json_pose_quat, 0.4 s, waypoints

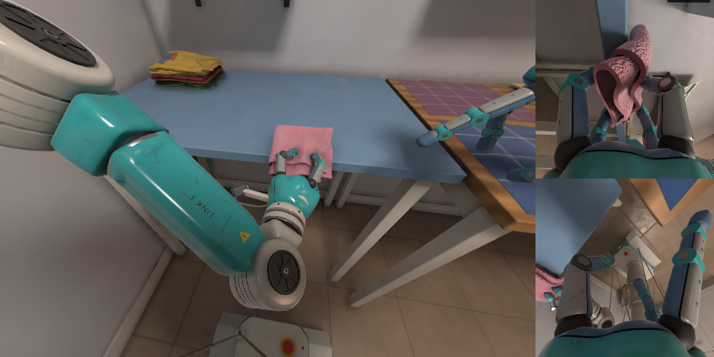R 370 -249 892, 1 1 -100, -100 2 -1, 41, tips 0 -27 123, 92 0 112, 0 27 123, -96 0 108. L 430 -16 798, 98 -19 -3, 16 70 70, 36, tips 0 28 124, 37 0 123, 0 -22 123, -24 0 124. Base. Head 9 46. Camera 156 12 1031, 69 10 -72, 15 -99 0
{"right": {"position": [0.370, -0.249, 0.892], "rotation": [0.005, -0.702, 0.713, 0.001], "gripper": 0.041, "thumb": [0.000, -0.027, 0.123], "index": [0.092, 0.000, 0.112], "middle": [0.000, 0.027, 0.123], "ring": [-0.096, 0.000, 0.108]}, "left": {"position": [0.430, -0.016, 0.798], "rotation": [0.666, 0.333, 0.637, 0.202], "gripper": 0.036, "thumb": [0.000, 0.028, 0.124], "index": [0.037, 0.000, 0.123], "middle": [0.000, -0.022, 0.123], "ring": [-0.024, 0.000, 0.124]}, "base": [0.000, 0.000, 0.000], "head": [0.151, 0.801]}

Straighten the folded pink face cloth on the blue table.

{"right": {"index": [0.095, 0.000, 0.109]}, "left": {"rotation": [0.665, 0.334, 0.636, 0.203], "gripper": 0.015, "thumb": [0.000, 0.024, 0.123], "index": [0.036, 0.000, 0.123], "middle": [0.000, -0.013, 0.123], "ring": [-0.018, 0.000, 0.123]}}
